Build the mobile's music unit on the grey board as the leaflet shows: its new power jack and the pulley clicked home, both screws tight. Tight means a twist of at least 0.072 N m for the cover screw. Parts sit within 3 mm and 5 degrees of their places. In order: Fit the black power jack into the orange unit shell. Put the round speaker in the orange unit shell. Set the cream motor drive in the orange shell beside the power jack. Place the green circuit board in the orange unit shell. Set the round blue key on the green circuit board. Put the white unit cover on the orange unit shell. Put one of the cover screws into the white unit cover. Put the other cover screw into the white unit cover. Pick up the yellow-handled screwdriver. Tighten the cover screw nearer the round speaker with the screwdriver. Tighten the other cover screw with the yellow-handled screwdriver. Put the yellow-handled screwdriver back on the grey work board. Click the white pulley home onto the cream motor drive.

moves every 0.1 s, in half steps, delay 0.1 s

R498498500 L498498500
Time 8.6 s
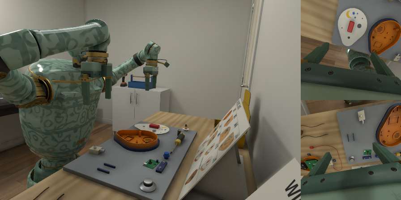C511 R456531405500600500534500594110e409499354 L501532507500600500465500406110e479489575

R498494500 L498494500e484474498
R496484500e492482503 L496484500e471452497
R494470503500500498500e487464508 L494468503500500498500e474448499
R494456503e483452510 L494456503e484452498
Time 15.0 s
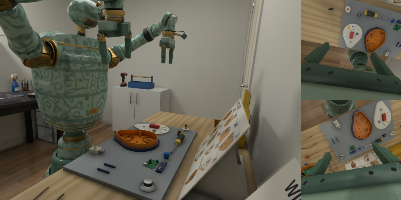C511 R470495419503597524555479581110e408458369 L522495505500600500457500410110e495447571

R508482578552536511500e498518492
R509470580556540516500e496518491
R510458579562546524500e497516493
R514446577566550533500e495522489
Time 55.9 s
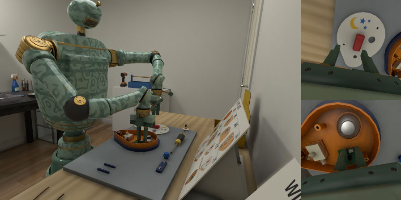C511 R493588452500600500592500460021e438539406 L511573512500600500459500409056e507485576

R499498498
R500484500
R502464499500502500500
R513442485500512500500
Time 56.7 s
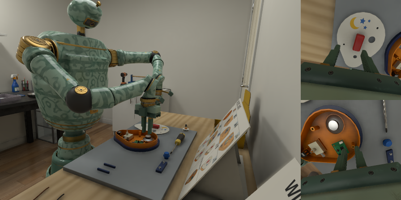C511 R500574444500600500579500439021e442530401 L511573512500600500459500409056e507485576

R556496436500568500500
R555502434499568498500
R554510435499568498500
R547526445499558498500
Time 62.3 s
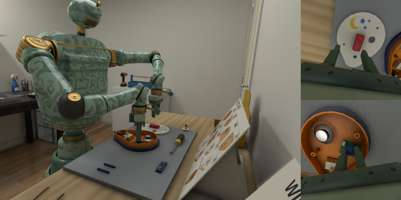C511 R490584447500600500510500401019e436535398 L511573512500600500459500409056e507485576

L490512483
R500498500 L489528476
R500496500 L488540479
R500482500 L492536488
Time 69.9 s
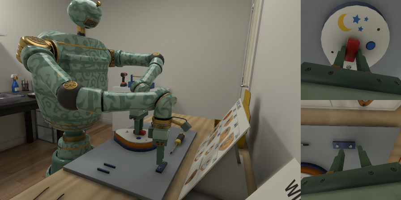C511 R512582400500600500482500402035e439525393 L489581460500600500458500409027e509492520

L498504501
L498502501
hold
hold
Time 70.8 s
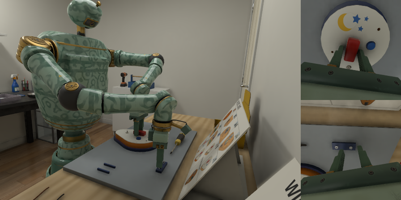C511 R512586400500600501484500401035e440526394 L488582460500600500459500409038e509493520

R498514501 L503464505
L515446528
R500500500499500498465 L530436554
L545452583
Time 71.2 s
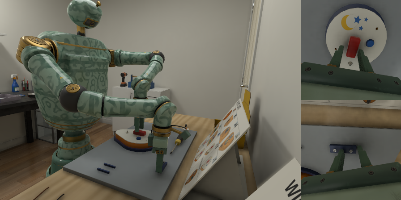C511 R512590400500600500485500401035e440527396 L489577461500600500458500409038e510488524

R498498501500500500500 L556474600
L560490609502500499500
L561494613
L562496613
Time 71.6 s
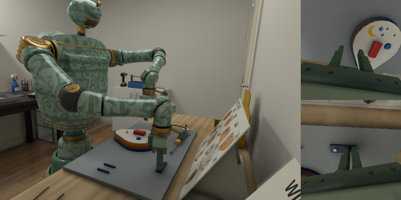C511 R512589400500600500485500401008e439527395 L501568482500600499458499409038e512482546

L559496612
R500500500 L555498603
L548498588
L534498564
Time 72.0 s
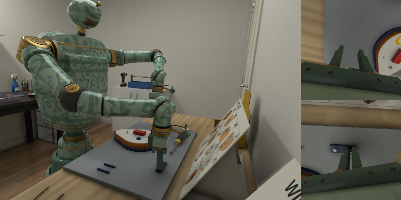C511 R512590400500600500485500401008e439527395 L513567504500600499458499409038e509483570

L520498539
L508500518
hold
hold
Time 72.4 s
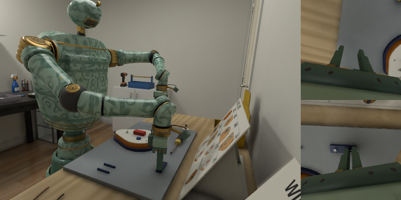C511 R512590400500600500485500401008e440527395 L518567514500600499458499409038e505484579

hold
R500482500 L500498500
R499458503
R497424508
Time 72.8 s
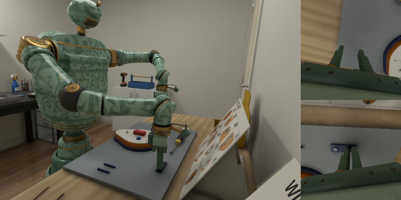C511 R512588400500600500485500401008e439527395 L518567514500600500458500409038e505484579

R492402521
R482410557
R473436592
R464466616
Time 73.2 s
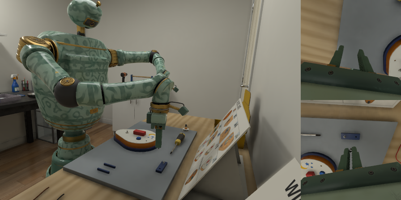C511 R509569408501600500485500401008e439522390 L518567514500600500458500409038e505484579

R462488626
R461498629
R461500629
R461500629
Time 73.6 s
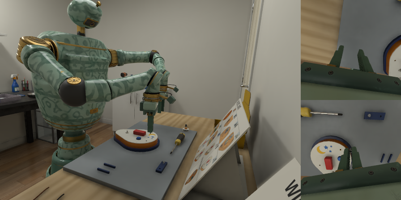C511 R501567434500600500485500401008e441522393 L518567514500600500458500409038e505484579

R461500629503502501500
R460504627e530508559
R462512622e527514567
R470534596
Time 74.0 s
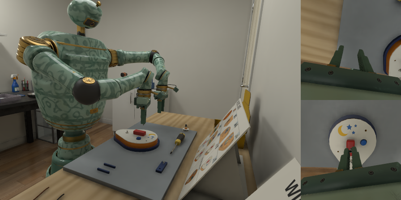C511 R493567461500600500484500401008e447522403 L518567514500600500458500409038e505484579

R480554565
R488554532
R496538511
R498520501
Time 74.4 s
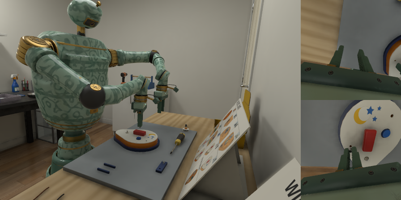C511 R489577473499600500484500401008e448529413 L518567514500600500458500409038e505484579

hold
hold
R500498500
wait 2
R500500500
R500502500
R500506500
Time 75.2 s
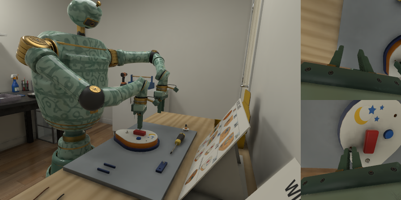C511 R490579473500600500484500401008e447530414 L518567514500600500458500409038e505484579

R500508500
R498510501
R498510501499500498500
R500510500
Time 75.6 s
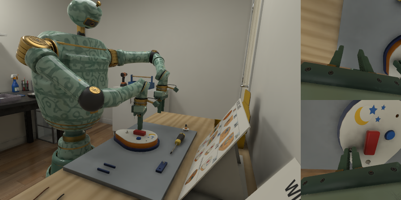C511 R490581473500600501484500401008e447532414 L518567514500600500458500409038e505484579

R500510500
hold
R499502498
R500500500
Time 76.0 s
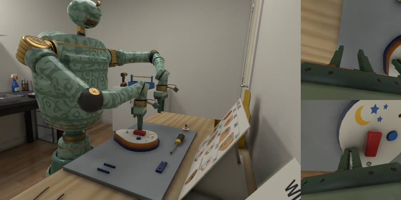C511 R490582473500600500484500401008e446533415 L518567514500600500458500409038e505484579

hold
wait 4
R499500498500500500510
R499500498500500500509
hold
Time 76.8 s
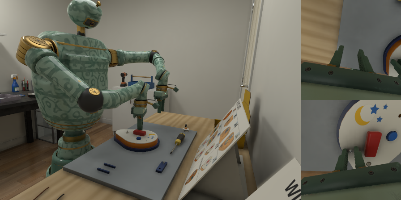C511 R490583473500600500484500401017e446533415 L518567514500600500458500409038e505484579

R498498501
R498488501
R500472500
R506454484
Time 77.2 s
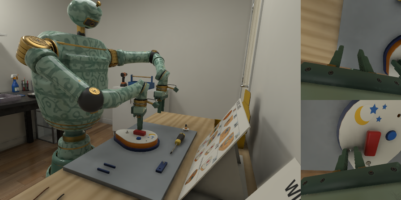C511 R490581473500600500484500401017e446532414 L518567514500600500458500409038e505484579

R519438456
R531442424
R540466397
R545488384498500501518
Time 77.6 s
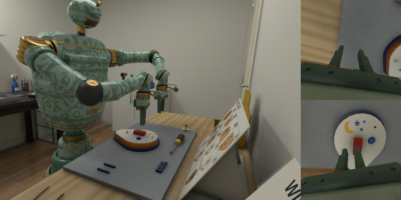C511 R495570461501600500484501401017e448525407 L518567514500600500458500409038e505484579

R548498380
R550498380e481500469
R548498380
R548504380
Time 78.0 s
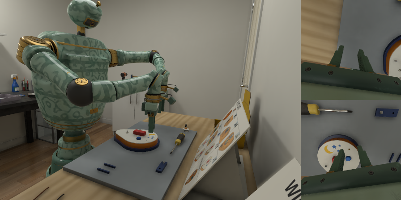C511 R505569436500600500484500401035e444523398 L518567514500600500458500409038e505484579

R548510380500498500500
R540528397
R530550427
R516560459
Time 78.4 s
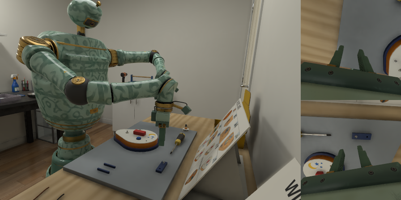C511 R514573413499600501485501401035e444521397 L518567514500600500458500409038e505484579

R506548484
R501528497
R501512502
hold
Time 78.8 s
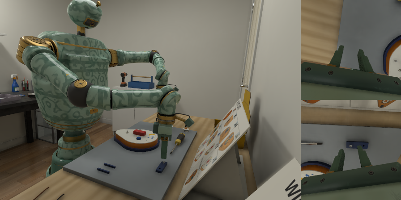C511 R516582409500600501485501401035e444524399 L518567514500600500458500409038e505484579

hold
hold
R498510501
R497520499
R498528501
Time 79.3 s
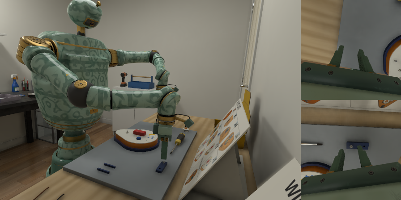C511 R516583409500600500485500401035e444524400 L518567514500600500458500409038e505484579

R500528500
R500524500
R498514501497500499500
R498506501
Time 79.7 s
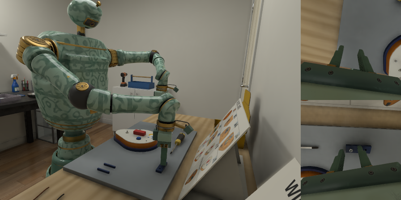C511 R516589409500600500485500401035e444526402 L518567514500600500458500409038e505484579

R498500501500500500500
hold
R500498500
R500500500500500500465
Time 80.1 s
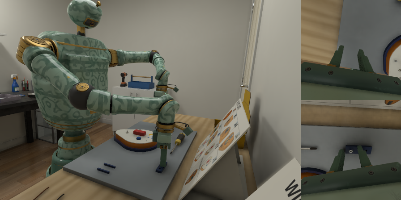C511 R516590409500600500485500401035e444527402 L518567514500600500458500409038e505484579

hold
hold
hold
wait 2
R498484501
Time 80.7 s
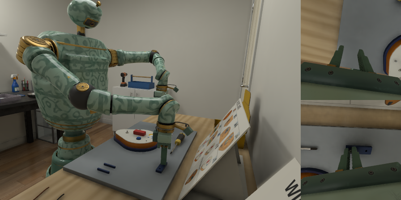C511 R516590409500600500485500401008e444527402 L518567514500600500458500409038e505484579

R498464501
R497436504
R493416512
R482416537
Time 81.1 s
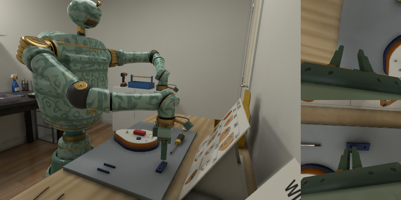C511 R516583409500600500485500401008e444525399 L518567514500600500458500409038e505484579

R468432564
R458458584
R453482593501502502500
R451502598
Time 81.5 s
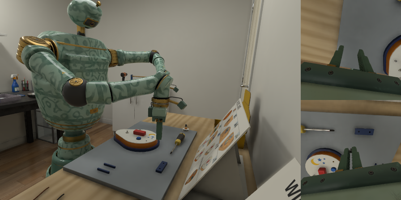C511 R510568421501600499485499401008e442523395 L518567514500600500458500409038e505484579

R451514594
R460532576
R474548552
R486546526
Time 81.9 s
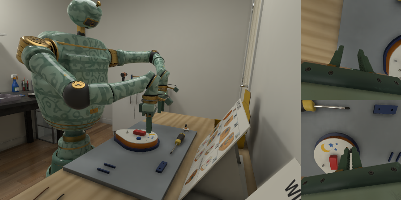C511 R500571440500600499484499401008e442526398 L518567514500600500458500409038e505484579

R493532510
R498516501
hold
hold
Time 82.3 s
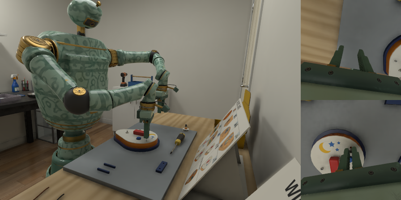C511 R499579443500600500484500401008e440530400 L518567514500600500458500409038e505484579

hold
R499500498
R499502498
R500504500
R500508500
R500510500
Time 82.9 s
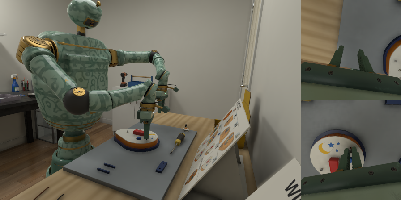C511 R499579443500600500484500401008e440531400 L518567514500600500458500409038e505484579

R498510501
R500500500
R498498501
hold
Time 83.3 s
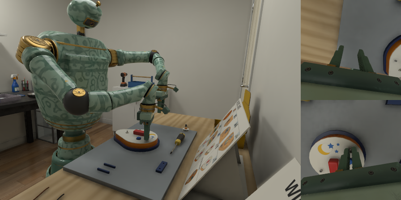C511 R499580443500600500484500401008e440531401 L518567514500600500458500409038e505484579

R498500501
hold
hold
hold
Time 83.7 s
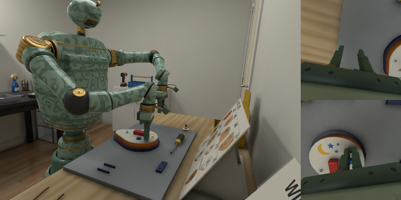C511 R499581443500600500484500401008e440531401 L518567514500600500458500409038e505484579

R500498500
R501496502
R501500502
R500508500
R498512501
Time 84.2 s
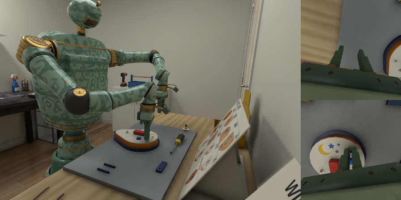C511 R499580443500600500484500401008e440531401 L518567514500600500458500409038e505484579

R498498501
hold
R500500500
hold
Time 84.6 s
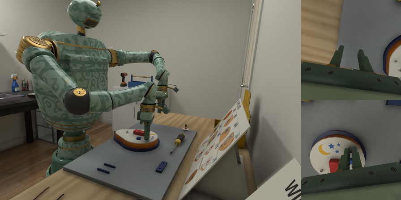C511 R499580443500600500484500401008e440531401 L518567514500600500458500409038e505484579

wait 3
R500498500
R498498501
R496498500
R495500498
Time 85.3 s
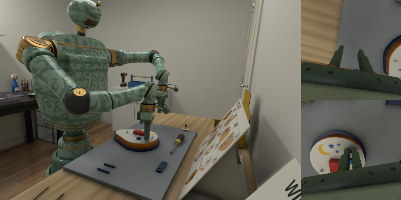C511 R499580443500600500484500401008e440531401 L518567514500600500458500409038e505484579

R497506499
R497510499
R498512501
R499510498
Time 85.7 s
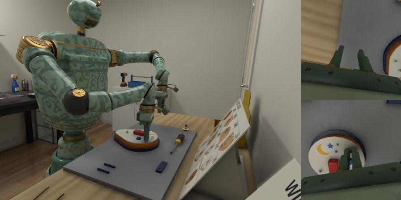C511 R499581443500600500484500401008e440532401 L518567514500600500458500409038e505484579

R499506498
R498498501
hold
hold
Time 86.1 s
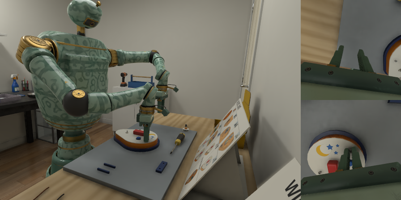C511 R499583443500600500484500401008e439532401 L518567514500600500458500409038e505484579

hold
hold
hold
R498498501500500500510 L504500485500506500500
R498496501500500500509 L512500464500514500500
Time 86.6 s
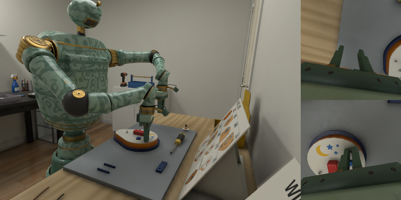C511 R499583443500600500484500401009e439532401 L518567513500600500458500409038e505484579

R499482498 L521502437500532500500
R498462496500498500500 L529502416500550500500
R494432492500494500500 L529502407500564500500
R488408484500486500500 L530502409500572500517
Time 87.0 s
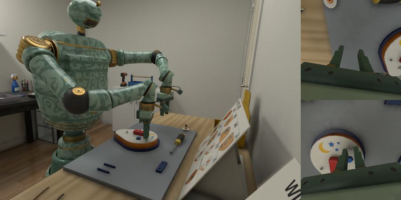C511 R498577442500600500485500401017e440530399 L523568499500600500435500424038e510485567

R476398467500472500500 L528502414499574498500
R465402448501460502540 L527502417497576499500
R457412436501450502540 L527502417497576499500
R453420432499444503540 L529502416499576498500
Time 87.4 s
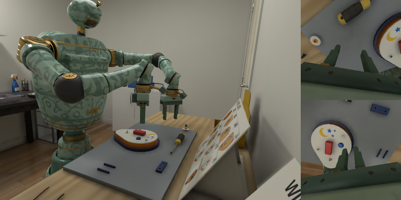C511 R494559436501600500503500400017e440518389 L529568483499600500407500463055e513490549

R450424431499442503513 L530506413499574498500
R452426430499446503500 L530514413499572498500
R455430433501456502500 L524534425499562498500
R459438442501466502500e455448457 L518548445499548498500
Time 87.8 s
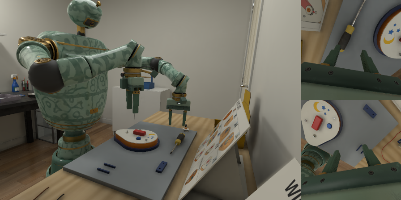C511 R483541419501600500546499411060e430509376 L536571462499600500403499523055e511497530

R470454459499478503500e465452468 L511546471499530498500
R480472476499488503500e477462480 L505534491499516498500
R491486491e489478490 L503518501
R496494497
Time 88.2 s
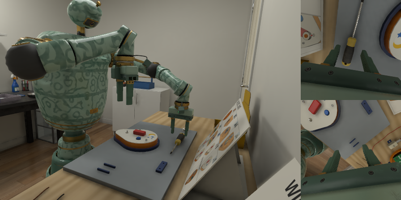C511 R477532411500600500558500419060e423500369 L538579457499600500409499542055e506505519

hold
hold
L498514496
L497530493
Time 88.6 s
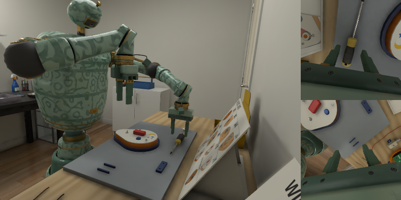C511 R477532411500600500558500419060e422498369 L538580456500600500409500542055e506506519

R500500500 L496542491
L497544495
L496536497
L497522499
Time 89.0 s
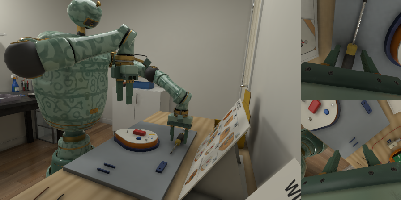C511 R477532411500600500558500419060e422498369 L537589455499600500409499542055e503511515

L500510500
hold
hold
L498498501499500498460
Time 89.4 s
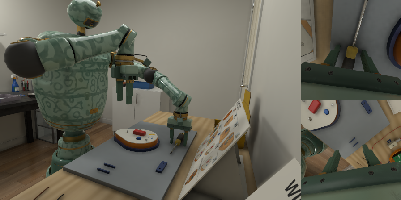C511 R477532411500600500558500419060e422498369 L537591455500600500409500542055e502513514

L498498501499500498460
L500498500500500500460
L500500500500500500473
hold
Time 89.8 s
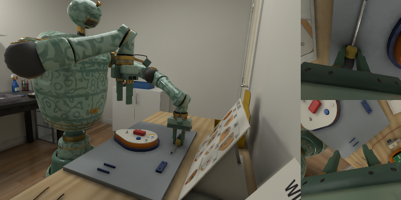C511 R477532411500600500558500419060e422498369 L537591455500600500409500542026e503513514

hold
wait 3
L498482501
L498460501500502500500e514470511
L501428502501506493500
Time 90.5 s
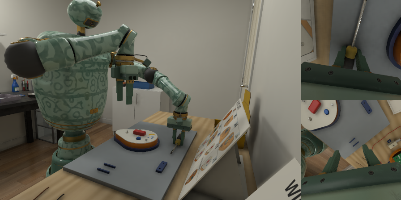C511 R477532411500600500558500419060e422498369 L537590455500600500409500542026e503512515

L501408506501516484500
L497410512503534463500
R499498503 L497426517506550446500
R507496514 L493442519506558438500
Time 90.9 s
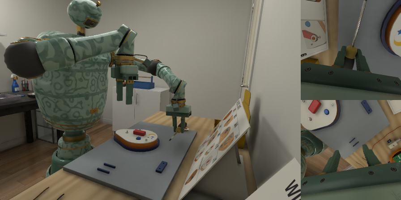C511 R477532411500600500558500419060e422498369 L537574456515599500416513553026e509500523

R518492529 L492450517507560435500
R535486552 L490454516507560435500
R550482574 L487458515507560435500
R559478587 L485460516506560433500
